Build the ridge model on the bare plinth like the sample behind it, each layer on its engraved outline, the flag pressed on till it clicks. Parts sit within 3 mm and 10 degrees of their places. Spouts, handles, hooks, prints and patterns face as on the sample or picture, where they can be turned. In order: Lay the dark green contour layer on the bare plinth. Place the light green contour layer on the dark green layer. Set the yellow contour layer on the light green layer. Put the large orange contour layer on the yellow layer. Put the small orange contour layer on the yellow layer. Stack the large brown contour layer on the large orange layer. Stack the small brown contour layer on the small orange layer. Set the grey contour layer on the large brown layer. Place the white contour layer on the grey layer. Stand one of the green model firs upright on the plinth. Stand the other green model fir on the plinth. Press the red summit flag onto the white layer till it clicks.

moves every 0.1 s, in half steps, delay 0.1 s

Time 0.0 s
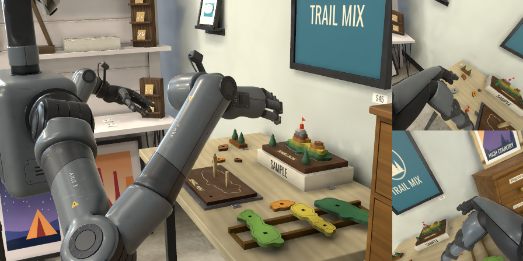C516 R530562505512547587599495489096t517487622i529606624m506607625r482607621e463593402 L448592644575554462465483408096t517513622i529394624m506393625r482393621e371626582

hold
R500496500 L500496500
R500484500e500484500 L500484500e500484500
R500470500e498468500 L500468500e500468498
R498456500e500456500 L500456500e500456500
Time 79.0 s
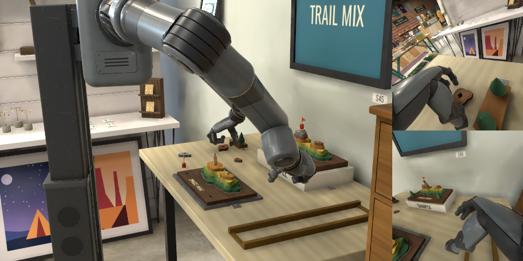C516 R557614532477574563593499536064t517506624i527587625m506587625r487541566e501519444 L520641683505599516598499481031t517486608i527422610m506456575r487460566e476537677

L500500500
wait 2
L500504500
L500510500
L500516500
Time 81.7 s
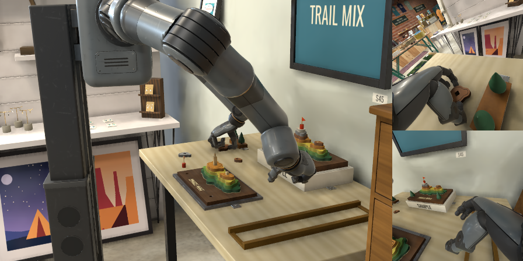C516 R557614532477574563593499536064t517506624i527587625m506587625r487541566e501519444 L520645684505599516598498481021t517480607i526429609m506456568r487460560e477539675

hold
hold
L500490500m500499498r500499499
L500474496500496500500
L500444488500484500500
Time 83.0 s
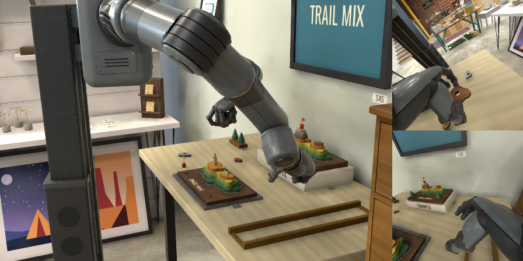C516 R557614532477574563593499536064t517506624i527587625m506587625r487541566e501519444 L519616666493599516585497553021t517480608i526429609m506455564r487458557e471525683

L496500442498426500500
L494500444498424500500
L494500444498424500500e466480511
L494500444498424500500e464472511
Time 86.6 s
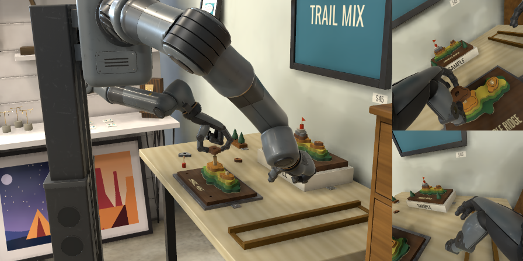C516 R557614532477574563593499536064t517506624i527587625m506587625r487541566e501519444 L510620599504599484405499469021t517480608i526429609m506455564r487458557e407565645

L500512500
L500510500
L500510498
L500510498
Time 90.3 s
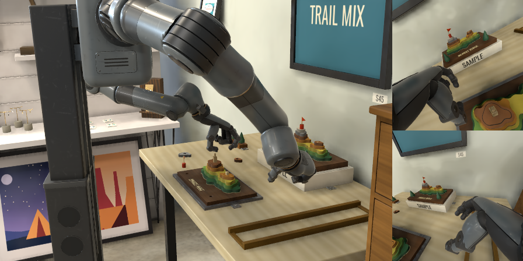C516 R557614532477574563593499536064t517506624i527587625m506587625r487541566e501519444 L519625620506599485412498453020t517480608i526429609m506456575r487459567e410565648

L546520607502472500500t500501500i500501500e537510515
L539538591502476500500t500498499i500504499m500500498r500500498
L524560559502484500500t500500499i500501500m500499500r500501500
L513572530502492500500t500497499i500502499m500500499r500500499
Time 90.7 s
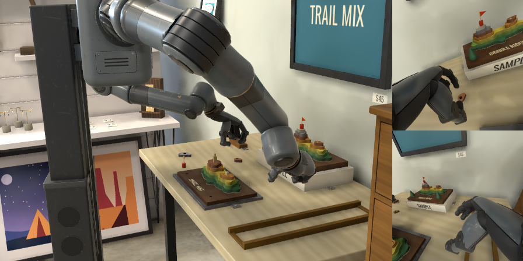C516 R557614532477574563593499536064t517506624i527587625m506587625r487541566e501519444 L529629643509599487423498436018t518478608i526431609m506456575r487459567e418568650

L502558508t499500501i500498501m500500501r500500501
L500532500
L498512498
L500504500
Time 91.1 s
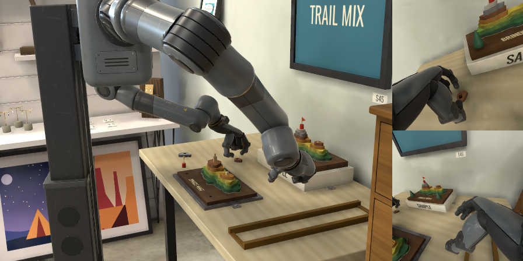C516 R557614532477574563593499536064t517506624i527587625m506587625r487541566e501519444 L531640647509599488426499433016t517477608i526431609m506456574r487460567e421571647

hold
L500500500
hold
hold
L500506500500498500500
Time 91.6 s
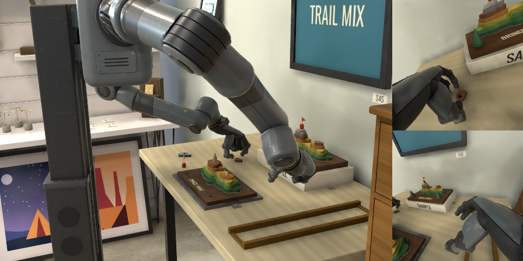C516 R557614532477574563593499536064t517506624i527587625m506587625r487541566e501519444 L531641647509599488425499433017t517477608i526431609m506456575r487460567e421571647

L500512500
L500516500
L500518500t501497500i500503500
L500514500t500494500i499505500
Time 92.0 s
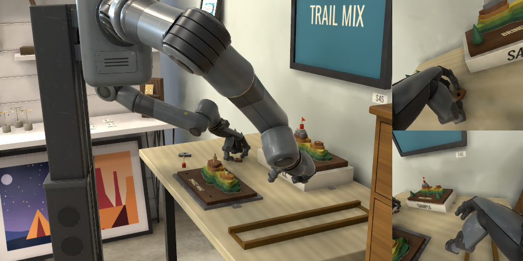C516 R557614532477574563593499536064t517506624i527587625m506587625r487541566e501519444 L531644647509599488426499433017t517477608i526431609m506456575r487460567e421571646

L500508500i499505500
L500504500i500505500
Li499505500
Lt500501500i500503500
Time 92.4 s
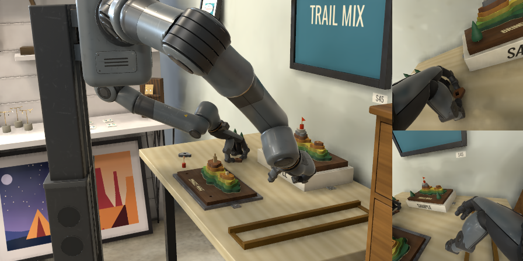C516 R557614532477574563593499536064t517506624i527587625m506587625r487541566e501519444 L531645647510599488426499433009t517472608i525437609m506456575r487460567e422572645

Lt501501499i500502498r500500499
Lt501497498i500504497m500500497r500500497
Lt501494497i500506496
Lm500500497r500500497
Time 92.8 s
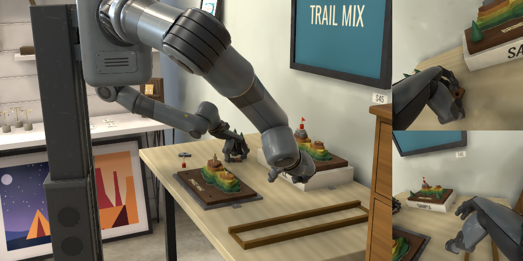C516 R557614532477574563593499536064t517506624i527587625m506587625r487541566e501520444 L531645647509599488426499433008t518472607i525439608m506456573r487460565e422572645

Lt500495499i499506498m500500497r500500497
Lt500498500i500504499m500500497r500500497
Lt500499500m500500497r500500497
L500498500t501497499m500500497r500500497
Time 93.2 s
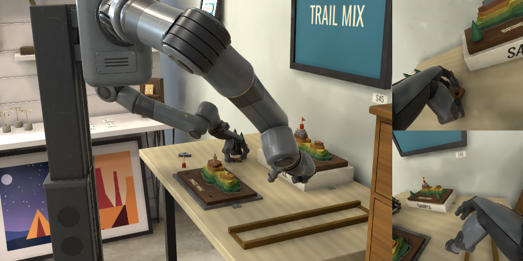C516 R557614532477574563593499536064t517506624i527587625m506587625r487541566e501519444 L531645647509599488426499433007t517471607i525438609m506456570r487459562e422572645

L500490500i500505498m500500497
L500476494m500500497r500499497e496494510
L497450476t501499500i500504499m500500497e488490510
L492426454500504500500m500499499r500499499
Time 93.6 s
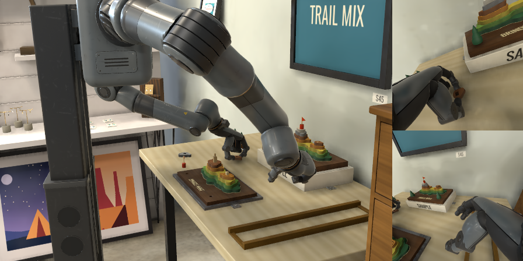C516 R557614532477574563593499536064t517506624i527587625m506587625r487541566e501519444 L531642646510599488426499433007t517471607i525438609m506456566r487459558e421571646

L485412422500508500500r500499500
L482412397500510500500t500497499
L480428381500510502500t500496498i499505497m500500499r500499499e495512472
L480452377500510502500t500495498i499506497e505516468
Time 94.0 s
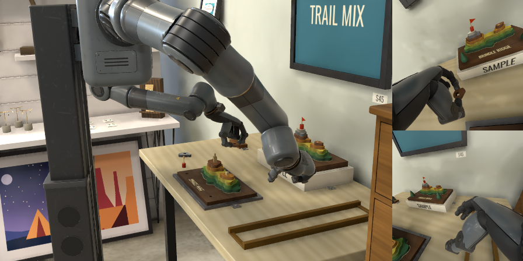C516 R557614532477574563593499536064t517506624i527587625m506587625r487541566e501520444 L527624628509599488423499437008t517472608i525439609m506455565r487458558e417571644

L482476375500510500500t501494498i499507497e509520460
L482492375498512500500i499507497m500500499e510522454
L480500375498512500500t502494498e512520452
L480500377498512500500t502492497i500508496e514518451
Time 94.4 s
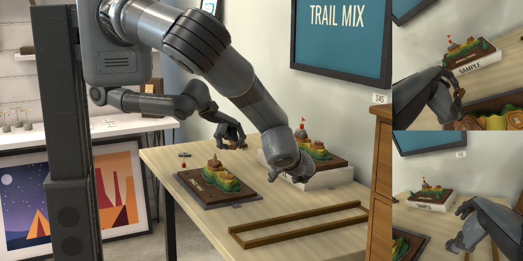C516 R557614532477574563593499536064t517506624i527587625m506587625r487541566e501519444 L523619601508599487418499443008t516471607i525439609m506455564r486457557e418575636

L482500393498510500500e516516455
L485504414498508500500e515512463
L490522446e509506480
L495538474t501494498i499507497
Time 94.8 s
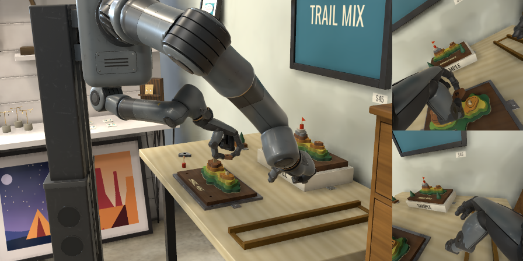C516 R557614532477574563593499536064t517506624i527587625m506587625r487541566e501519444 L519620579507599486414499449007t517471607i525439609m506455564r486457557e421578627

L498538492500502500500t501495498
L500526498t501497499i500504498
L500514500m500500501r500500501
hold
